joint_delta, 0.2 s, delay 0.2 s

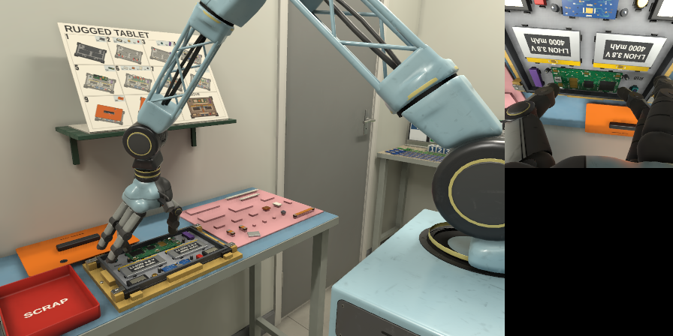R joints -8 40 10 105 -29 29 -47, 750 148 60, 20 -8 -98, 8 99 -6, 106, tips 0 -66 176, 30 114 165, 0 63 178, -30 113 166. Torso joints 479. Base. Camera -9 570 461, 66 -71 -25, -73 -68 0

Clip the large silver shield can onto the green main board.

R503493504499503509496510t500496500i500510492m500505500r500511491 B500500500
